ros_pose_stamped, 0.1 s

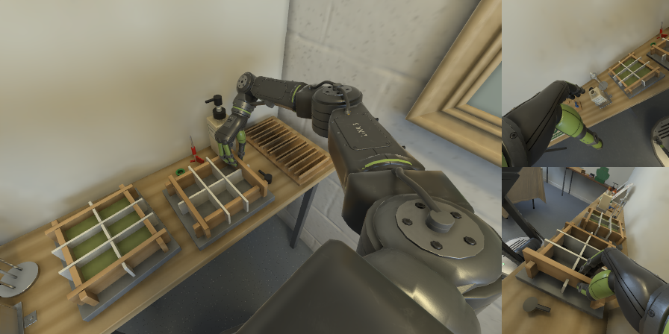R 482 -339 841, -29 8 -95, 2 100 8, 7, tips 15 32 125, 24 55 126, 6 54 126, -11 43 56, -22 42 51. L 251 259 1176, 0 0 -100, -100 0 0, 96, tips 15 12 123, 21 -106 124, 4 -106 125, -13 -107 122, -28 -104 102. Base. Head -41 47. Camera 81 -53 1340, 51 -45 -73, -66 -75 0
right_pose: {position: {x: 0.4817, y: -0.3391, z: 0.8411}, orientation: {x: -0.002, y: -0.988, z: -0.042, w: 0.146}}
right_gripper: {position: 0.0074}
right_thumb: {thumb_x: 0.0154, thumb_y: 0.0319, thumb_z: 0.1246}
right_index: {index_x: 0.0243, index_y: 0.0549, index_z: 0.1259}
right_middle: {middle_x: 0.0064, middle_y: 0.0536, middle_z: 0.1255}
right_ring: {ring_x: -0.0106, ring_y: 0.0429, ring_z: 0.0561}
right_little: {little_x: -0.0221, little_y: 0.0415, little_z: 0.0509}
left_pose: {position: {x: 0.2506, y: 0.2592, z: 1.1761}, orientation: {x: 0.707, y: -0.707, z: 0.000, w: 0.000}}
left_gripper: {position: 0.0960}
left_thumb: {thumb_x: 0.0150, thumb_y: 0.0120, thumb_z: 0.1231}
left_index: {index_x: 0.0211, index_y: -0.1056, index_z: 0.1242}
left_middle: {middle_x: 0.0040, middle_y: -0.1062, middle_z: 0.1253}
left_ring: {ring_x: -0.0126, ring_y: -0.1069, ring_z: 0.1215}
left_little: {little_x: -0.0282, little_y: -0.1044, little_z: 0.1022}
base: {forward: 0.0000, left: 0.0000, turn_left: 0.000}
head: {pan: -0.716, tilt: 0.822}

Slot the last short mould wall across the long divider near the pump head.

right_pose: {position: {x: 0.4823, y: -0.3391, z: 0.8393}, orientation: {x: -0.002, y: -0.988, z: -0.042, w: 0.146}}
right_gripper: {position: 0.0000}
right_thumb: {thumb_x: 0.0158, thumb_y: 0.0455, thumb_z: 0.1206}
right_index: {index_x: 0.0230, index_y: 0.0494, index_z: 0.1234}
right_middle: {middle_x: 0.0054, middle_y: 0.0462, middle_z: 0.1217}
right_ring: {ring_x: -0.0108, ring_y: 0.0432, ring_z: 0.0559}
right_little: {little_x: -0.0217, little_y: 0.0415, little_z: 0.0509}
left_pose: {position: {x: 0.2505, y: 0.2592, z: 1.1761}, orientation: {x: 0.707, y: -0.707, z: 0.001, w: 0.000}}
base: {forward: -0.0001, left: -0.0001, turn_left: 0.000}
